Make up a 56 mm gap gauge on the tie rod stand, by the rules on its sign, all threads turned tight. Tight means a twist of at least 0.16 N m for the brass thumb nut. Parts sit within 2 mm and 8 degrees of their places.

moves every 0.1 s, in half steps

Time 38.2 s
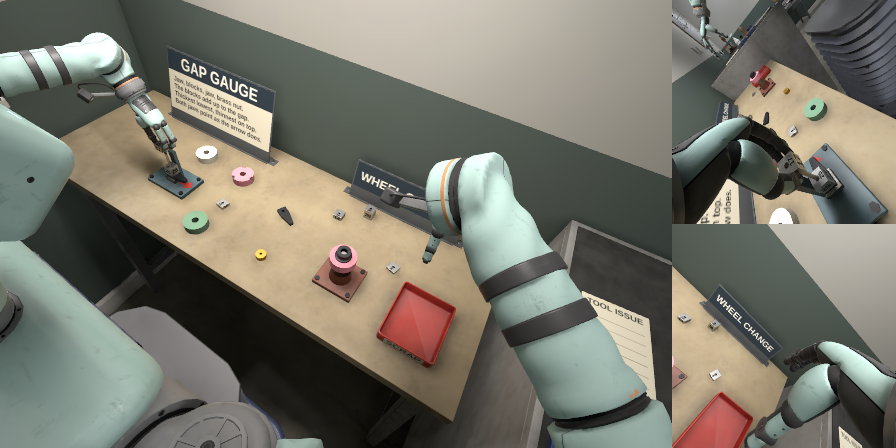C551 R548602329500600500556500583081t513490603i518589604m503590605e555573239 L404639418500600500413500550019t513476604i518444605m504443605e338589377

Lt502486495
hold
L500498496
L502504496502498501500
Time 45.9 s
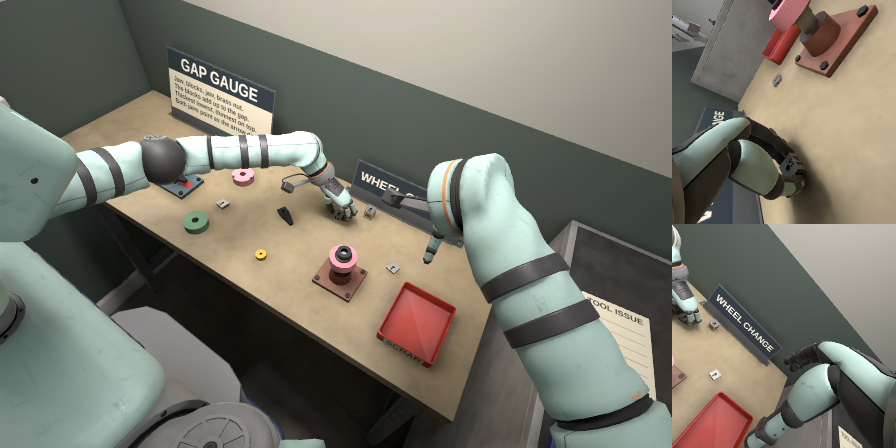C551 R548602329500600500556500583081t513490603i518589604m503590605e555573239 L514667393509598515413500550024t513478604i518442605m503442605e423614376

Lt502483495i499511497m500507498
hold
Lt501486496
hold
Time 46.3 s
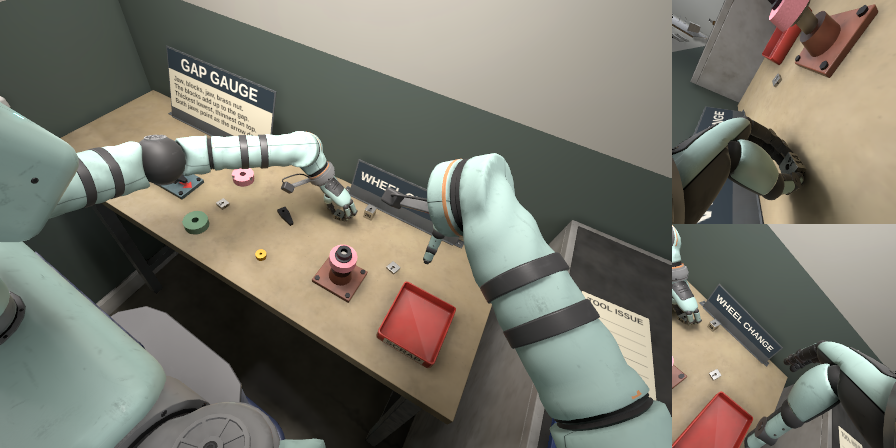C551 R548602329500600500556500583081t513490603i518589604m503590605e555573239 L514667393509598515413500550019t513475604i517444605m503444605e423614376

hold
L496484500
L488472501
L460470505e458488528
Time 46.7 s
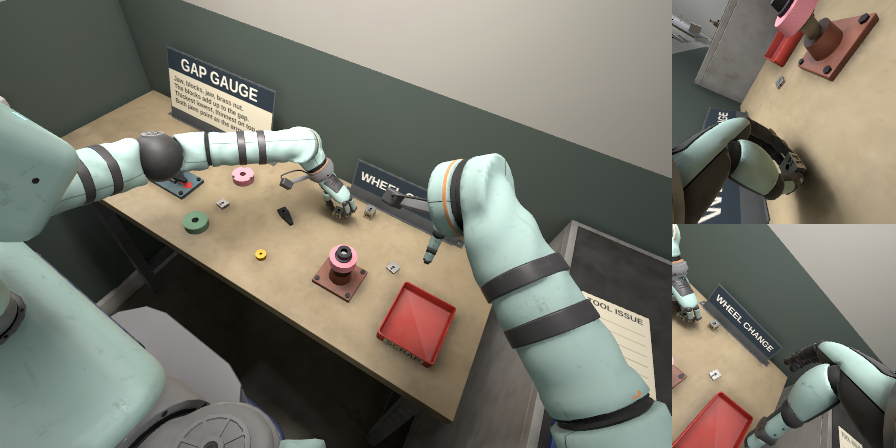C551 R548602329500600500556500583081t513490603i518589604m503590605e555573239 L513664394509598515413500550019t513475604i517444605m503444605e422613377

L428472512500502500500e426492542
L409474518e411496542
L399476520498502499500e404496534
L397476521
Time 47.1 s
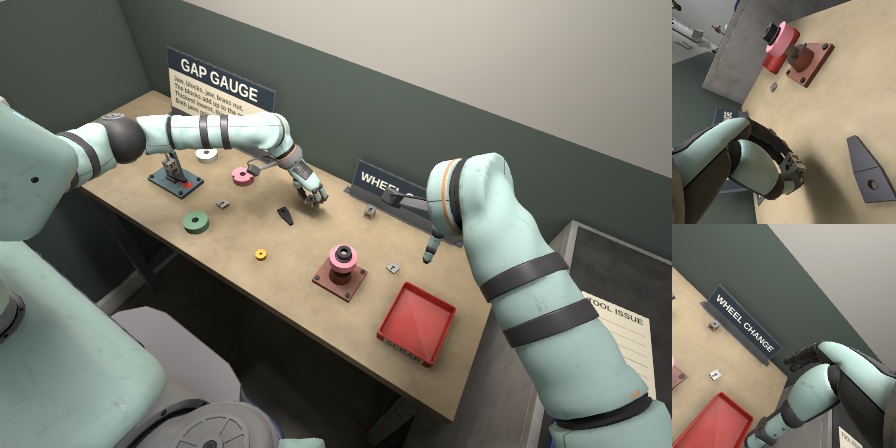C551 R548602329500600500556500583081t513490603i518589604m503590605e555573239 L493659398510598516414501551019t513475604i517444605m503444605e402611386

L397476521500502500500
L397476519499504502500
L397476521
L398478522
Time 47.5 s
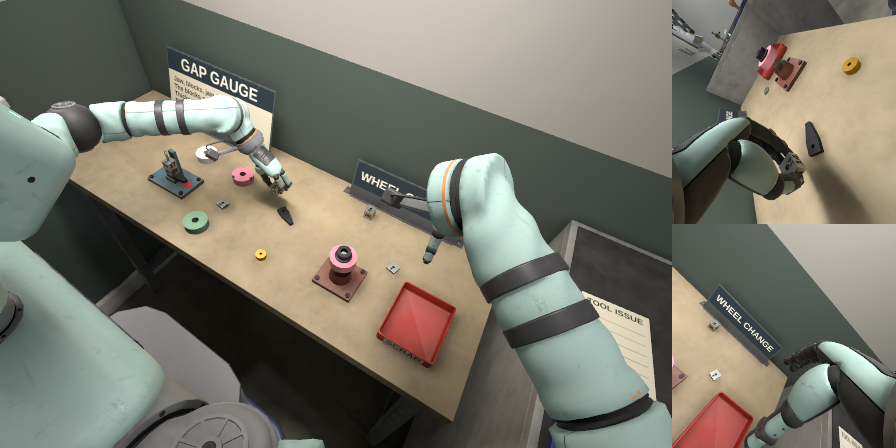C551 R548602329500600500556500583081t513490603i518589604m503590605e555573239 L471654403510598516415500552019t513475604i517444605m503444605e381609389

L398478522498502499500t500486496
L397476521
L397476521499502502500
L399476520499504502500
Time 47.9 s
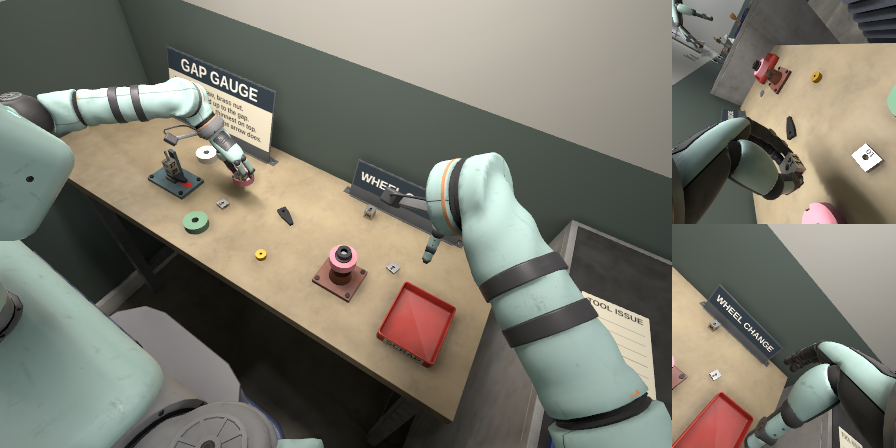C551 R548602329500600500556500583081t513490603i518589604m503590605e555573239 L448649408510598515415500553019t512475604i517444605m503444605e361604387

L399476520
L398476522500502500500
L398476522500502500500e437462474
L399476520
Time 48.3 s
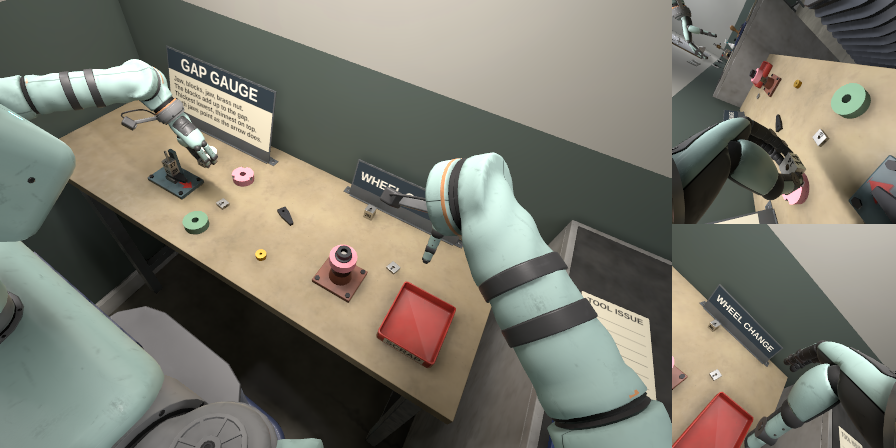C551 R548602329500600500556500583081t513490603i518589604m503590605e555573239 L426645413511598515416501555019t512475604i517444605m503444605e345597381

L399476520499502502500
L406476519
L416480517500502500500
L438486513
